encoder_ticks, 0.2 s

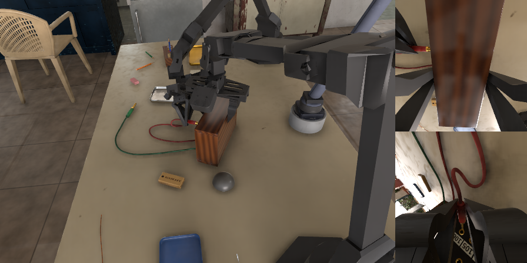R joints 48 38 81 53 45 -154, 362 37 37, -14 68 -72, -25 -72 -64, 8. L joints 61 17 91 1 71 132, 270 92 101, 0 -2 -100, -95 32 -1, 58. Camera 266 628 545, 8 -73 -68, -100 -6 -5
2595,2480,2970,2650,2556,292,8,2739,2238,3087,2054,2856,3545,58

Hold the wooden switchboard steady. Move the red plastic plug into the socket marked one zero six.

2600,2478,2977,2654,2549,292,0,2739,2238,3087,2054,2856,3545,48
